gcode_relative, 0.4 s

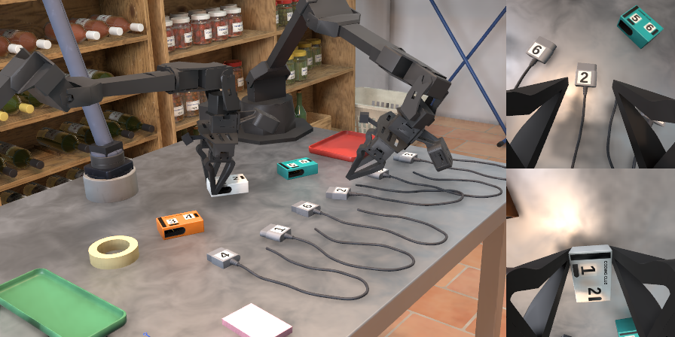R 198 68 830, -8 -8 -99, -74 67 1, 44. L 422 198 852, -61 -15 -78, -26 97 2, 54. Camera 885 -796 1268, -53 77 -35, 83 55 -5

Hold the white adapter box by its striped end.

T1 G91 G1 X21.3 Y7.7 Z-13.3 A1.1 B0.1 C21.0 S39.9
